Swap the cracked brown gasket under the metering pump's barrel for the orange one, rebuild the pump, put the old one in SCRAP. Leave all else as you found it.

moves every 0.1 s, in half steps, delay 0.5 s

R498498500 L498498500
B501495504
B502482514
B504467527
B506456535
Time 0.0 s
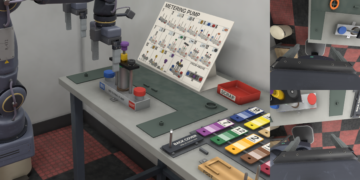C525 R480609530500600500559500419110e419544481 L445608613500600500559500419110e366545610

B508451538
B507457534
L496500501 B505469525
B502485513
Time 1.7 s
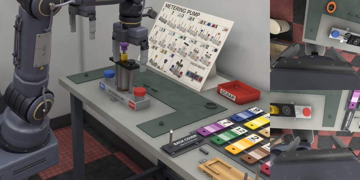C525 R499609530500600502572501430110e445544472 L453608606501600500568499427110e375545593

R508500519520468498469 L520500488498532480466
R508500519520468498500 L520500488498534480500
R506500519520470498500 L520500488498534482500
R508500521520470498500 L522500487498534482500
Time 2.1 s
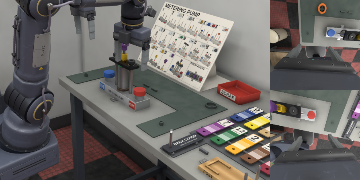C525 R501609533499599513583508444079e445544472 L456609604511599498552492415081e372545594

R508498519520470498500 L522500487498534480500
R506498519522468498500 L522500485498534480500
R505500517522468498500 L520500486498534480500
R505500517520468498500 L520500486498534480500
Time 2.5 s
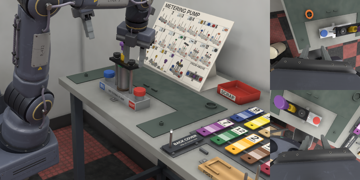C525 R503610537496596526593513467041e446544472 L461609602524597492528485405040e370545596

R504498518520470498500 L518500486498534480500
R504500518520470498500 L518500486498534482500
R503500516520468496500 L518500486498534482500
R501500516520468498500 L520500486498534480500
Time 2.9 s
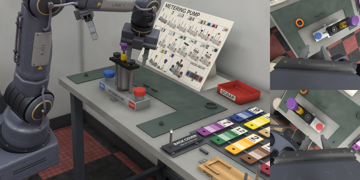C525 R505610542488591540599515495041e448544475 L467610599535592482497482402040e369546599

R499500515520470498500 L516498487498532480500
R498500513520470498500 L514500487498534482500
R498500511520468498500 L512500487498534480500
R496502513520468498500 L512500487498534480500
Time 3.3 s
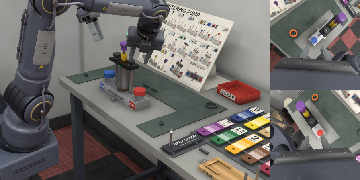C525 R506610545480585548598513516041e452544479 L471610596541587473473483405040e370548603

R493512528516474499500 L510500488498534480500
R490526541512480500500 L511502485498532482500
R484532542510484500500 L522514475499528484500
R480528531508488498500 L533526463500524488500
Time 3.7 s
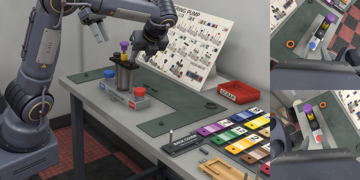C525 R507611549468577555590507543041e457545484 L475610593545580459445488417040e372551608

R487516515 L533532461500518490500
R493506505 L525530464500514492500
L512518479
hold
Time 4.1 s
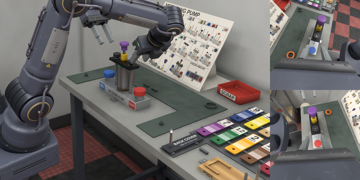C525 R505615556459571556581501558041e463547489 L479612590544573448427496432040e376555613

hold
hold
hold
hold
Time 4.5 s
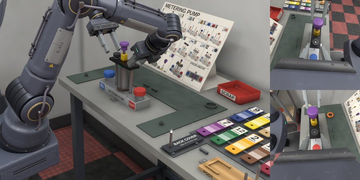C525 R503618558458571557580500560041e464547490 L485618583542571444420500440040e383559616

R496496499 L496498499
hold
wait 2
R496502503500500500489 L496500501498500498489
R493504504 L496502503
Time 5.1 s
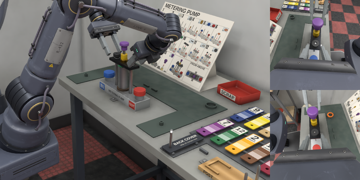C525 R503618558458571557580500560041e464547490 L485618583542571444420500440040e383559616

R490502500 L499502504
R486500503 L506500499
R469500531 L526498468
R449498561 L543498438
R458500555 L535498440
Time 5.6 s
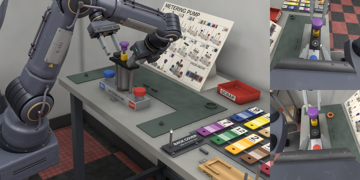C525 R503618558458571557580500560031e464547490 L484618583543570443420500440040e383560616

R492500522 L499502476
R530498476 L464500524
R545498440 L447498560
R532498445 L461498551
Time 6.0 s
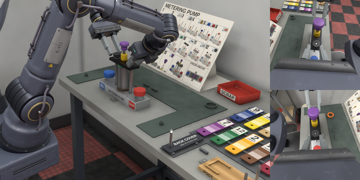C525 R498618565459571557581499559031e462546490 L489618577542570442419499441029e388560614

R501498475 L494498520
R466498523 L531498473
R451500559 L545500440
R460498553 L529500449
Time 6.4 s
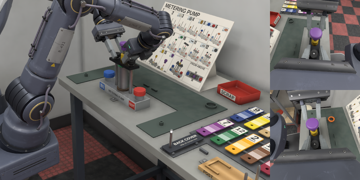C525 R501618562457571556580501560030e464547491 L486618581544570443420501440030e384559616

R492500522 L496500480
R528498476 L462498524
R545498442 L446498558
R532498445 L459498551
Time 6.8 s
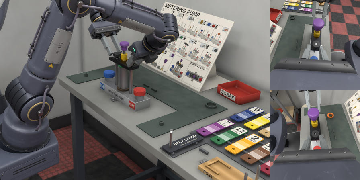C525 R499618563459571557581499559031e462547490 L488618579542570442420500441030e388561614

R499498476 L494498520
R466498523 L532498475
R451498559 L547500440
R460498555e498498521 L530502447
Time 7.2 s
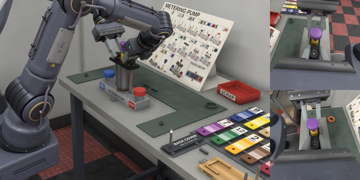C525 R500618564457571556580501560031e464547490 L487618579544570444420501440030e383559616

R490498522 L498500478
R528498476 L462498526
R545498440 L446498558
R534498444 L461498551
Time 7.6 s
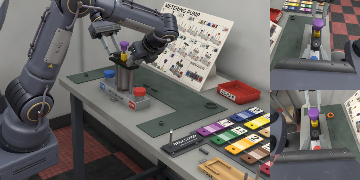C525 R499618563459571557581499559031e462547490 L488617579542570442419499441030e388561615

R501498475 L494498520
R466498523 L532498475
R451498559 L545500440
R460500553 L529498449
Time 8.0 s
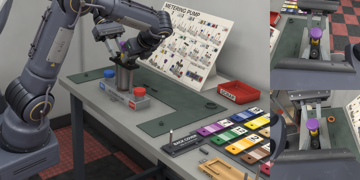C525 R501618562457571556580501560030e464547491 L486618581543570443420501440030e384560616

R490500522 L498498478
R528498476 L464498526
R545498442 L446498558
R532498445 L459498551
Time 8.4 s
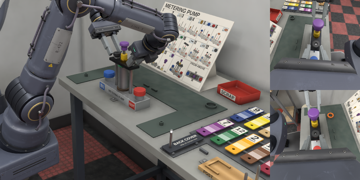C525 R498618565459571557581499559031e462546490 L489618577542570442419499441030e388561615

R501498475 L494498520500502502500
R466498523 L532498475
R451498559 L545500440
R460498553 L529498449
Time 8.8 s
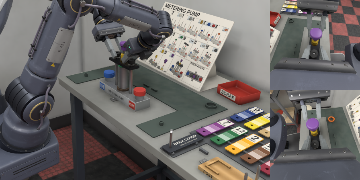C525 R500618564457571556580501560031e464547491 L487618579543570443420501440030e383560616

R491500524 L498498478
R528498476 L464498526
R545498442 L446498556e452490516
R532498447 L461498549
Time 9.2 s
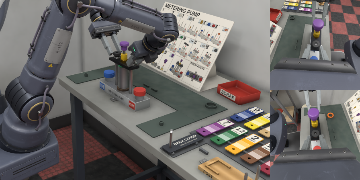C525 R499618563459571557581499559031e462546490 L488618579541571443419499441030e388561615

R500498478 L493498518
R466498523 L530498478
R450498557 L545500442
R460498553 L530498447
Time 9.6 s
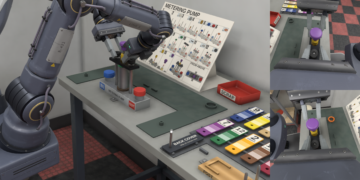C525 R500618564457571556580501560031e464547491 L487618579543570444420501440030e383559615

R494498522 L498498478
R530498476 L464498524
R545498442 L446498558
R530498447 L461498551
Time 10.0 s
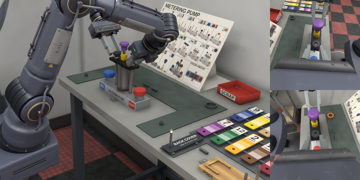C525 R499618563459571557581499559031e462547490 L488617579542571443419499441030e388560614

R498498478 L496500519
R466500523 L532500475
R451500559 L545498440
R463500550 L529498449
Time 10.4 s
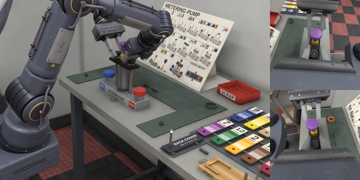C525 R501618562457571556580500560030e464547490 L486617581543571444420501440030e383559615

R494500522 L496498478
R530498476e511504512 L462498524
R545498442 L447498560
R530498447 L463500548
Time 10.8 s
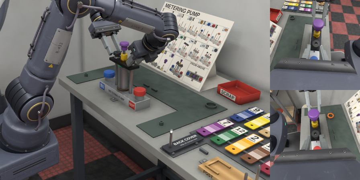C525 R499617563459571557581499559030e462547490 L488617579542570443419500441030e388561614

R501498475502500500504 L494500520498502500504
R481500508 L516500489
R476498533500502500500 L518498468500502500500
R480494531498514500500 L513492471502514500500
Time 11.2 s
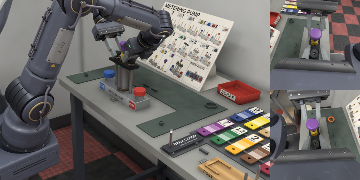C525 R500618563457571556580501560030e464547491 L487617579543571444420501440030e383559615

R493488514500528500500 L502490487500526500500
R498490502500522500500 L495492497500520500500
L496496499500508500500
hold
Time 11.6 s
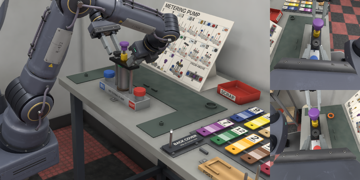C525 R500618562458570557580500559034e463547490 L487617580542570443419500441031e385560615

R500498498500500500486 L498500500500500500486
hold
hold
hold
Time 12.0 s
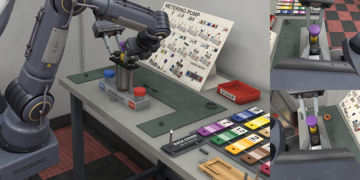C525 R499616564466571562588501548034e459545487 L487616578534571438413500451034e389563616

R496498501
hold
R496498501502496498500 L496498499500498500500
R496494499502484498500 L498494498500486500500
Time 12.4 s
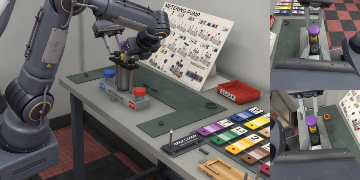C525 R499616564466571562588501548027e459545487 L487616578534571438412500452033e390563616

R496490499500474500500 L498490498500474500500
R496492499500480500500 L498490500500478500500
R496496499500492500500
hold
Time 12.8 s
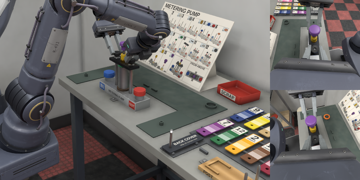C525 R499616564465571562587500549026e459545487 L487616579535571438413500451026e389563616

hold
R496482501 L498482498
R498470498500502500500 L494470501
R504482481500508500500 L482482510500492498500
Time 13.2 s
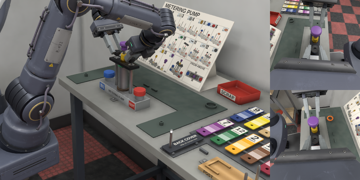C525 R499615563458571557580500560026e462546490 L488615579542571443420500440026e385559614

R513504461500518500500 L466504523500482500500
R519518443500526500500 L452518536500472500500
R524524434500532500500 L445524542500468500500
R525530432500534500500 L443532542500466500500
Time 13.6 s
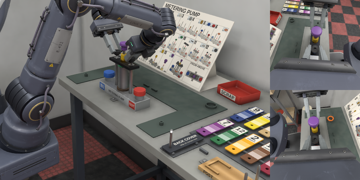C525 R499612563458571557580500560026e461546489 L487612579542571443420500440026e385559614

R522536436500534500500 L449536539500466500500
R518544445498534500500 L454544534500466500500
R515554454498534498500 L461554528500466502500
R511564463500536498500 L468564523500466502500
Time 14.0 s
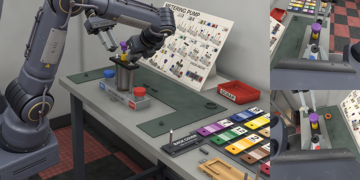C525 R503615553468570564590500544026e456545483 L479615585552570452432500426026e372554612

R507574472500536500500 L475572515500466500500
R504580479500534500500 L480580510500466500500
R503582483498532500500 L485584507500466500500
R501576485498528498500 L489578506502472500500
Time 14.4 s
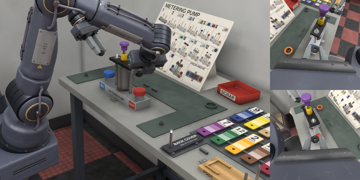C525 R508625541485571569598500521026e452544478 L469625593562570466453500412026e361550609

R500564490500520498500 L489564504502480500500
R499548494500510500500 L492548502500490500500
R500536498500504500516 L496536501500496500516
R498520500 L498522500
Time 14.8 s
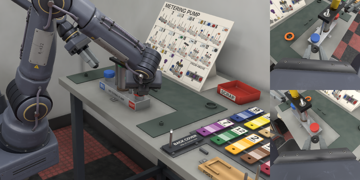C525 R509641536503570571600501496026e454545479 L465641595569570483476499403026e364551610

R498508498
R498500498 L498502498
hold
hold
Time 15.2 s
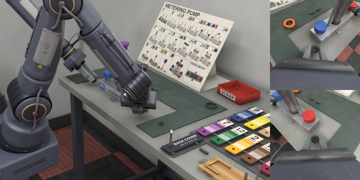C525 R510653535510571570599500486026e461547482 L464653596570570490486500401026e371554614

hold
hold
hold
R497474486500500500516 L483472497500500500506
